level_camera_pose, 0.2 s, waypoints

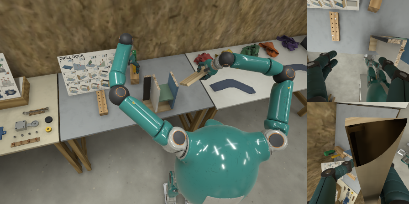R 330 821 819, -26 86 44, 51 51 -69, 9, tips 0 -11 143, 12 14 146, -12 17 148. L -96 862 829, 0 100 0, 96 0 29, 101, tips 0 60 146, 12 -58 147, -12 -58 147. Base. Camera 1235, 5 81 58, 100 -7 0
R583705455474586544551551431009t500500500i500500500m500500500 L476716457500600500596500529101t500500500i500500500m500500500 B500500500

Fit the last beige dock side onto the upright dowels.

R576706457477577560544563436000t500535475i500462475m500463480
